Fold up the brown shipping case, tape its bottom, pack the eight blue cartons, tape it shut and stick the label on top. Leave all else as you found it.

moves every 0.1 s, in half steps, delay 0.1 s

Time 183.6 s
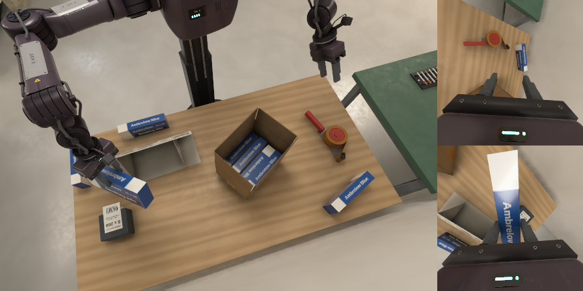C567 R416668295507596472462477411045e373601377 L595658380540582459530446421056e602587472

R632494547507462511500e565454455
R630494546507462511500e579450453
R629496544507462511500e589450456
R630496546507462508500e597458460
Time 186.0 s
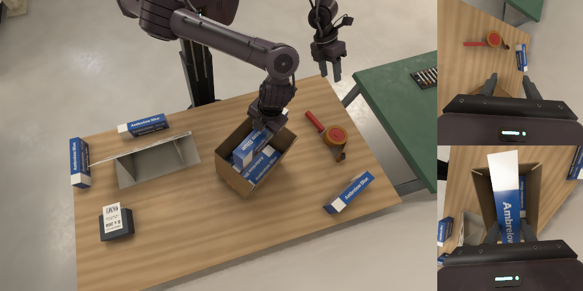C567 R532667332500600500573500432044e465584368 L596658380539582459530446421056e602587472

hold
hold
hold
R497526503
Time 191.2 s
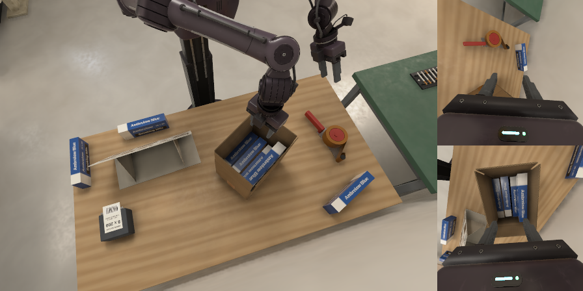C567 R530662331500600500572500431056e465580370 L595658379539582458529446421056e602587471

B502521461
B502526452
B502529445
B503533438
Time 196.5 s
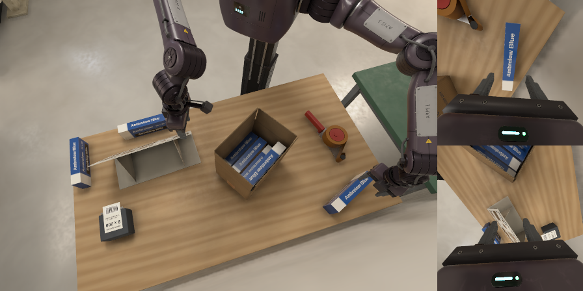C567 R468662334500600500488500401056e459580410 L642717296500600500561500421070e632614363

hold
hold
hold
L499526504
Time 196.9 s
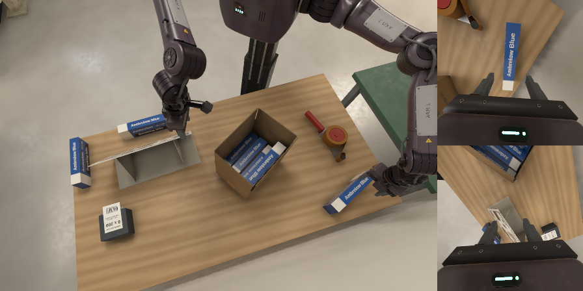C567 R468662334500600500488500401056e459580410 L641717296500600500561500421070e633614364

L499558504
L501580506
L499586504
L501580506
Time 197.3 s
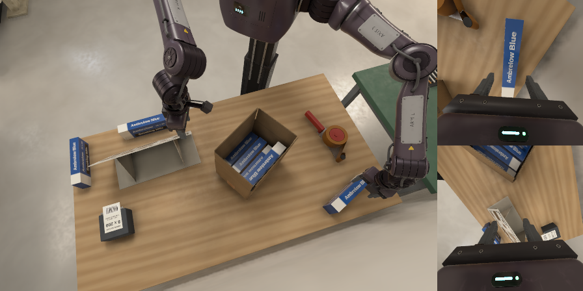C567 R468662334500600500488500401056e459580410 L641731296500600500561500421070e628619360

L501568506
L499554504
L498544506
L499524504
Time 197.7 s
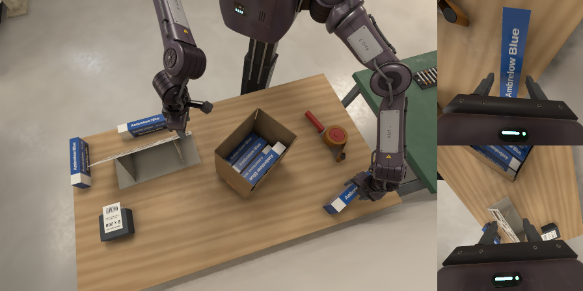C567 R468662334500600500488500401056e459580410 L641746296500600500561500421070e621630357

hold
hold
L498496506501500498460
hold
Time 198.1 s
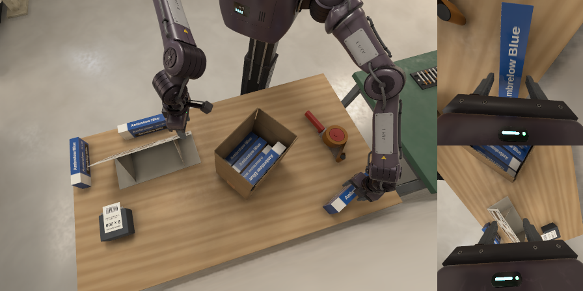C567 R468662334500600500488500401056e459580410 L641748296500600500561500421070e619633357

hold
hold
hold
hold
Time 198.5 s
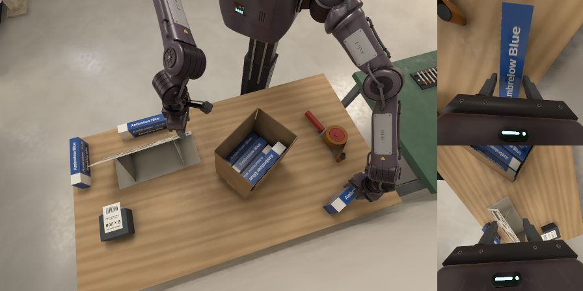C567 R468662334500600500488500401056e459580410 L641748296500600501561500421049e618633356

hold
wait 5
L499494507
hold
hold
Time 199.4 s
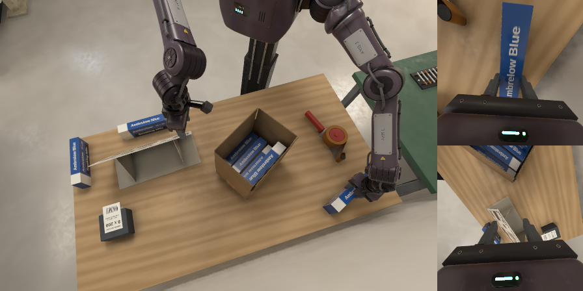C567 R468662334500600500488500401056e459580410 L641748296500600501561500421043e618633357

hold
L499462504
L496430505
L486406504
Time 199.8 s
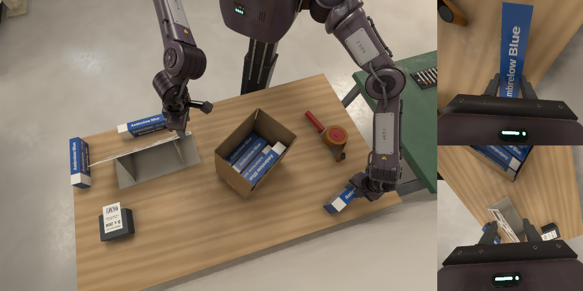C567 R468662333500600500488500401056e459580410 L641746296501600501561500421043e620630357

L470394502499498502500
L444392496
L421398490500496500500
L408402487
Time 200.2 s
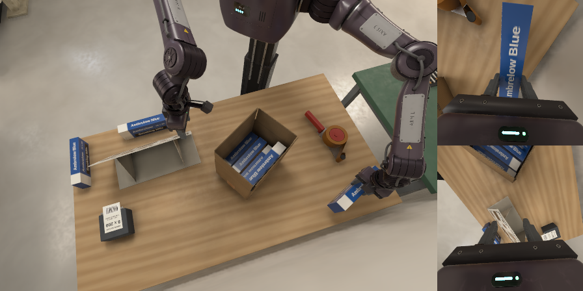C567 R468661334500600500488500401056e459580410 L635725295500600500562500421043e630616361

L405404488502496501500
L405406488502496501500
L405406488500496500500
L406406489500496500500
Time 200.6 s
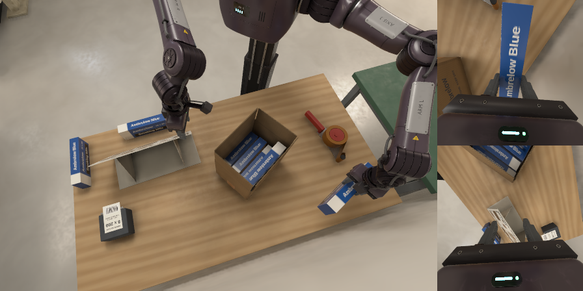C567 R468662333500600500488500401056e459580410 L615704292500600501564500423043e630610361

L406406489500496500500e453458470
L405406490e445448469
L404406492500496500500e440448470
L400418509500496500500e444446478
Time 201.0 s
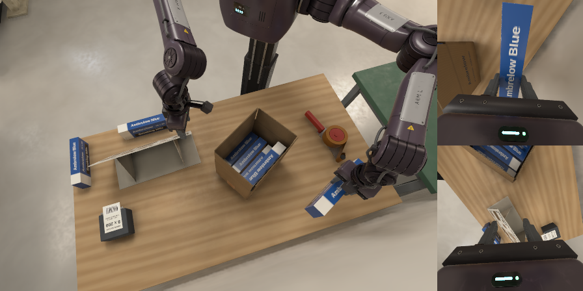C567 R468661334500600500488500401056e459580410 L595684288500600500566500425043e622602356

L396428527500496500500e450444488
L396442547500496500500e463454496
L398460567500496500500e471464497
L401478582500496500500e479468501
